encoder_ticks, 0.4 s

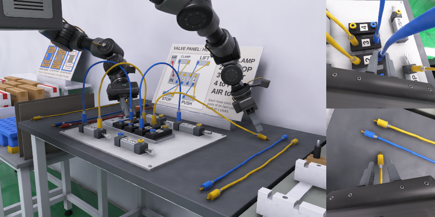R joints 74 23 -122 38 -48 -10 -10, 681 -467 41, 28 -38 -88, -80 -60 1, 30. L joints 58 8 -92 83 -46 -3 44, 399 -120 74, -21 -64 -74, -95 32 -1, 14. Torso joints 883. Camera -284 -935 345, 70 67 -23, 69 -72 1
2885,2309,655,2485,1507,1939,1933,30,2703,2136,1007,2994,1526,2014,2544,14,883

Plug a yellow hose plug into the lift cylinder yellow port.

2790,2198,548,2182,1577,2151,1894,30,2697,2133,1004,2982,1530,2017,2534,0,883
